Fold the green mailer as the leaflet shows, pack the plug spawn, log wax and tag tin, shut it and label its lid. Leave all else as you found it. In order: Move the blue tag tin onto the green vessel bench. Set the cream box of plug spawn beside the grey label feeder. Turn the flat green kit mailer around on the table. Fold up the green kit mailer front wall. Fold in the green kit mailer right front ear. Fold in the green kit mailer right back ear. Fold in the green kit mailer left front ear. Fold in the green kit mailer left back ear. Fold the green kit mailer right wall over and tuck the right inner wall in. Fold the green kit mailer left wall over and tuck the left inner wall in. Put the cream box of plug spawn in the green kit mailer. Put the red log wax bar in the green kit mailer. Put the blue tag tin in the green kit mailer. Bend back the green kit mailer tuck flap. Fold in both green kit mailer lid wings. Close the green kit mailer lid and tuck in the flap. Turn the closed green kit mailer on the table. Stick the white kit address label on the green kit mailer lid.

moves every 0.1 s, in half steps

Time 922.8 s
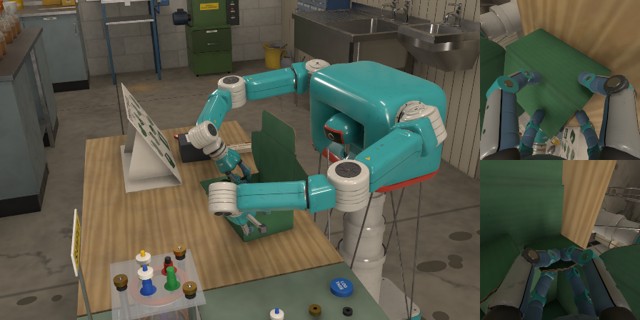C526 R499681591557581515578452461001t500493621i507500622m500507622r494500622e490625652 L503676529531564570501574432066t500539623i539500623m500460624r460500623e558633491

Rt501520486i461503454m502460450r537504456 L479498520470524519500t500494499
Rt501520486i461504454m502460450r537504456 L481496517455528516500t500494499i491500498m500511497r508500498
Rt501520486i461504454m502460450r537504456 L486496515445528513500t500494499i493500499m500510498r507500499
Rt501520486i461504454m502460450r537504456 L491496518439528513500m500508499
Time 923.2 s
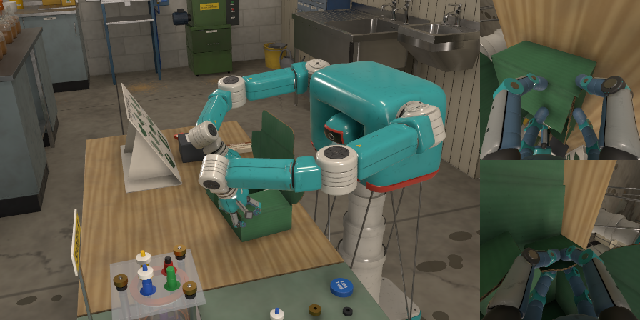C526 R499681591557581515578452461002t500493622i507500622m500507622r494500622e490625652 L498676532533585541479549416053t500535622i529500621m500468622r466500622e552625498

Rt501520486i461504454m502460450r537504456 L498506513446522523500m500507499
Rt501520486i460504454m502460450r537504456 L505522509461510539500
Rt501520486i461504454m502460450r537504456 L511538501478502548500t500492498i496500499m500505499r506500499
Rt501520487i461504454m502460450r537504457 L513552494499500547500t500491498i492500500m500508498r508500498
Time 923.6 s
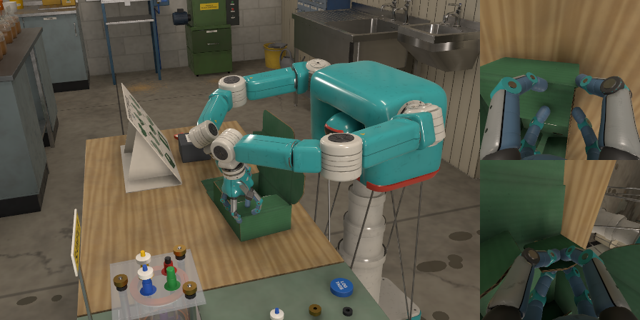C526 R499681592557581515579452461002t500493621i507500622m500507622r494500622e490625652 L498676533516598512465517408050t500535623i530500619m500471621r467500622e555617493

Rt501519487i461504454m502460450r537504457 L513566489521500543500t500490497m500509498r510500497
Rt501519487i461504454m502460450r537504457 L512576485541500545500t500491498i492500506m500510498r512500497
Rt501520487i461504454m502460450r537504457 L507576483531496534500t500495499i498500510m500506499r510500498
R494502496t501519487i461504454m502460450r537504457 L492504496500500500500t500500501i506500515m500503500r508500498
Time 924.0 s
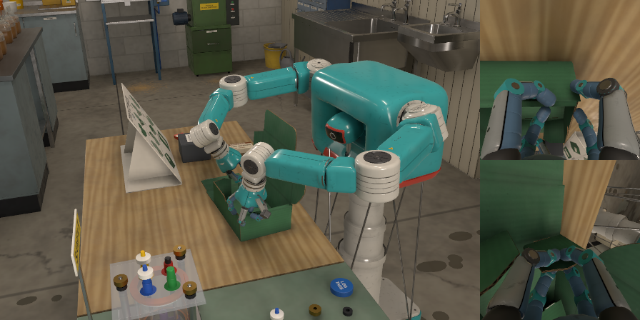C526 R499681592556581515579453461001t500493622i507500622m500507622r494500622e490625652 L500680529483594530462522410040t500525621i512500603m500472622r464500623e571623478

R493502498t501519487i460504454m502460450r537504457 L487486513t500502501i515500519m500505499r509500498
Rt501520487i460504454m502460450r537504457 Lt500501500i503500504m500506499r506500499
Rt501520487i460504454m502460450r537504457 Lt500498499i494500499m500507498r505500499
Rt501519487i460504454m502460450r537504457 Lt500497499i491500498m500508498r506500499
